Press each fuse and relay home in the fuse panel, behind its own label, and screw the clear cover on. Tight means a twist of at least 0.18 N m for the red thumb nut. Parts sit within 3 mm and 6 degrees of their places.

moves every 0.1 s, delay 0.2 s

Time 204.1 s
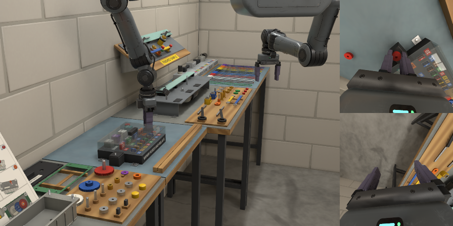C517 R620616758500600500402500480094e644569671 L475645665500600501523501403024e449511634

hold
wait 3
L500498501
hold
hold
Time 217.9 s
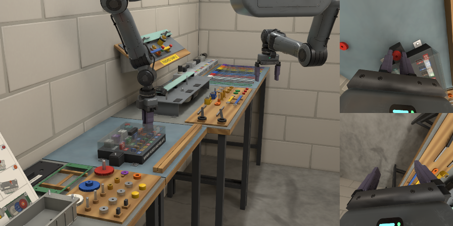C517 R620616757500600500402500480094e644569671 L474645664499600501541501409024e449511634

hold
L501499502500500499500
hold
hold
L501499502500500500510
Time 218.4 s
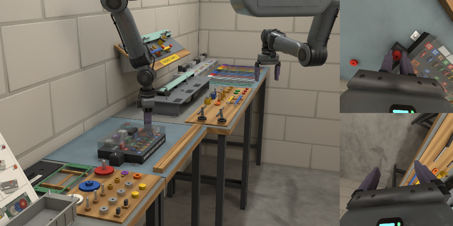C517 R620616757500600500402500480094e644569671 L474645665500600501513501401024e449511635

L501499502500500500507
hold
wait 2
L500500499500499500500
L500500499500495500500
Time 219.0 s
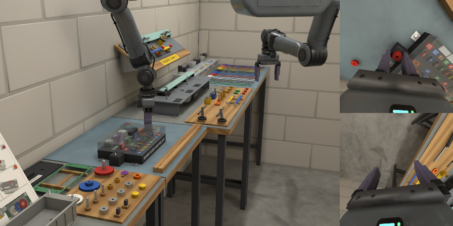C517 R620616758500600500402500480094e644569671 L474645665500600501513501401034e449511635

L500501499500476500500
L500501499500455500500
L500501500500445500500
L500500500500443500500
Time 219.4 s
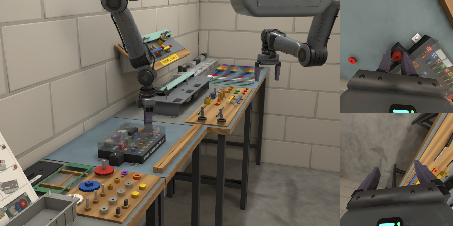C517 R620616758500600500402500480094e644569671 L474645665500600501529501404031e449511634

L499500500500443500500e500502497
L499500499500443500500
L500500500500443500500
L500500499500443500500
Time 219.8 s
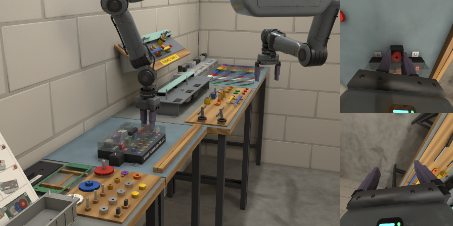C517 R620616758500600500402500480094e644569671 L474646665499600501591501459031e449513632

L500500500500443501500
L500500500500443500500
L501500500500443500500e500501498
L500500500499443500500
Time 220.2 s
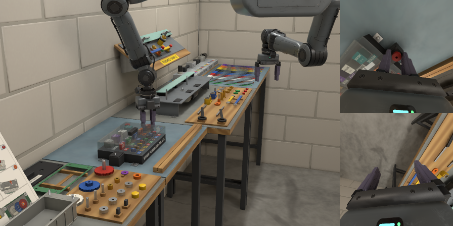C517 R620616758500600500402500480094e644569671 L474645665499600500590501544031e449514629

L500500501500443500500
L500500500500443500500
L500500499500443500500
L500500500500443500500
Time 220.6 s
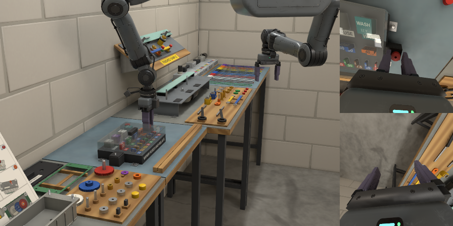C517 R620616758500600500402500480094e644569671 L474645665499600499524501597031e449515628

L500500500500443500500e500501498
L500500500500448500470
L500500501500468500500
L500500500499489500500
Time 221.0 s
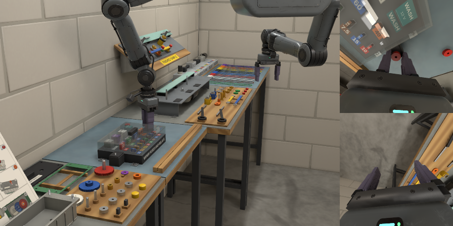C517 R620616758500600500402500480094e644569671 L474646665500600499441501581031e450516626

hold
L499499501500500500500
hold
L500499501500504500500
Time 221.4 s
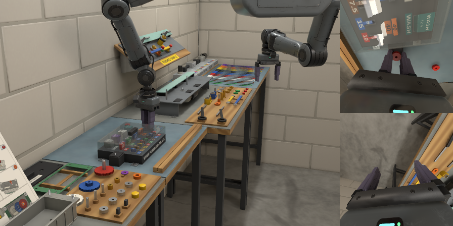C517 R620616758500600500402500480094e644569671 L475646665501600499421501561024e450517625

L499499501500524500500
L499499501501545500500
L499499501501555500500
L499499501500557500500
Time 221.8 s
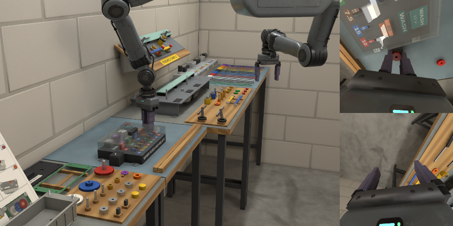C517 R620616757500600500402500480094e644569671 L475646665500600499438501579024e450517626

L499499501500557500500e499496506
L499499501500557500500
L499499501500556500500
L499499501500556499500
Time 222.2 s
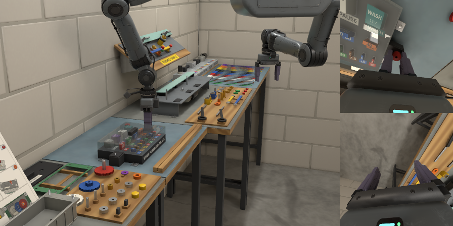C517 R620616757500600500402500480094e644570671 L475646664499600499520502598024e449516628

L499499501500557499500
L499499501500557500500e499494506
L499499501500557500500
L499499501500557500500
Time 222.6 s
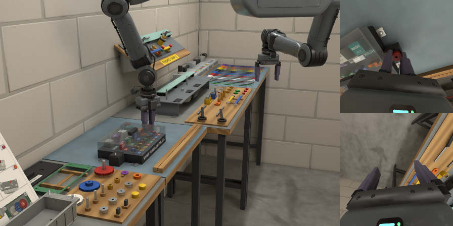C517 R620616757500600500402500480094e644570671 L475646664499600499588502548024e449515629

L499499501500556499500
L499499501500556499500
L499499502500557499500
L499499502500553500500e500496507
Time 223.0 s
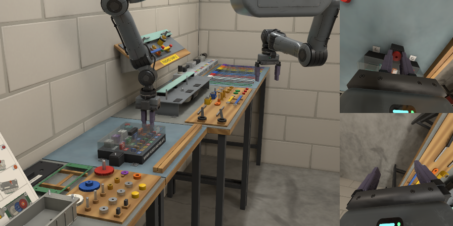C517 R620616757500600500402500480094e644569671 L475646665499600501593501464024e449513631

L499499501500533500500
L499499501500512500500
hold
L499499501500502500500
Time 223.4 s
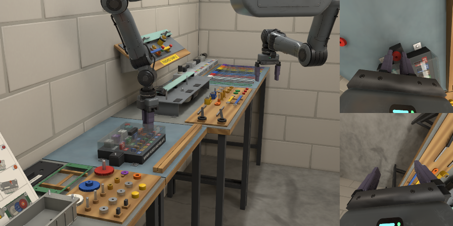C517 R620616757500600500402500480094e644569671 L475646665500600501557501418024e449512633

hold
L499499501500502500510
L499499501500501500507
hold
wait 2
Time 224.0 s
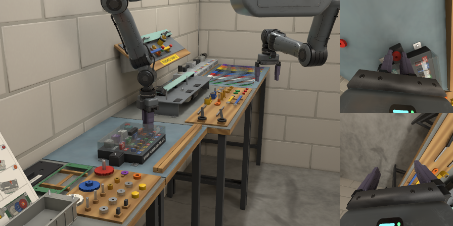C517 R620616757500600500402500480094e644569671 L475646665500600501556501417024e449512633

hold
hold
hold
hold
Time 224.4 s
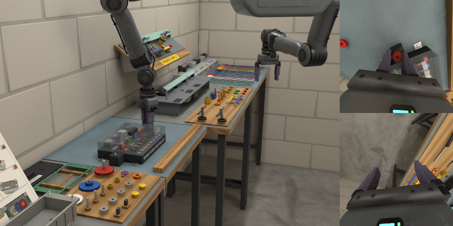C517 R620616758500600500402500480094e644569671 L474645665500600501556501417031e449511633

hold
hold
L501501499
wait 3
L500483500
L499469501500498500510
